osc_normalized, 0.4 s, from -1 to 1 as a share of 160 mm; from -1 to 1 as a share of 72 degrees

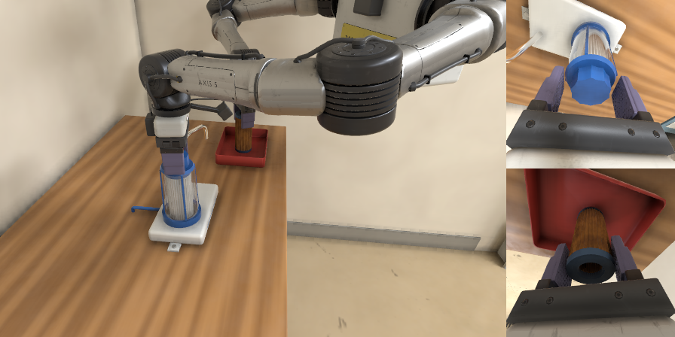R 332 -191 108, 0 0 -100, 0 -100 0, 53. L 588 96 181, 0 0 -100, 29 96 0, 67. Base. Camera 673 683 529, -34 -77 -54, -93 38 4

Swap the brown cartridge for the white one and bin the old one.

[0.000, 0.000, 0.000, 0.000, 0.000, 0.000, -0.52, 0.000, 0.000, 0.000, 0.000, 0.000, 0.000, -0.43, 0.000, 0.000, 0.000]
